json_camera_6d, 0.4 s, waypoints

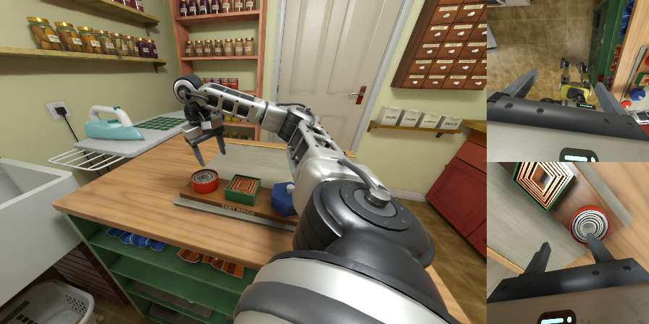R -101 -19 531, 16 79 60, -77 48 -42, 70. L -367 -26 -95, 0 87 50, 51 -43 75, 110. Base. Head -59 30. Camera 386, 0 -87 -49
{"right": {"position": [-0.101, -0.019, 0.531], "rotation": [0.614, 0.393, -0.685, -0.772, 0.478, -0.418], "gripper": 0.070}, "left": {"position": [-0.367, -0.026, -0.095], "rotation": [-0.860, -0.254, 0.443, 0.510, -0.426, 0.747], "gripper": 0.110}, "base": [0.000, 0.000, 0.000], "head": [-1.034, 0.517]}

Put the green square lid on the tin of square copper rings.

{"right": {"position": [-0.101, -0.019, 0.530], "rotation": [0.606, 0.400, -0.687, -0.780, 0.470, -0.414], "gripper": 0.070}, "left": {"position": [-0.367, -0.026, -0.096], "rotation": [-0.860, -0.254, 0.442, 0.510, -0.427, 0.747], "gripper": 0.110}, "base": [0.000, 0.000, -0.068], "head": [-1.033, 0.517]}
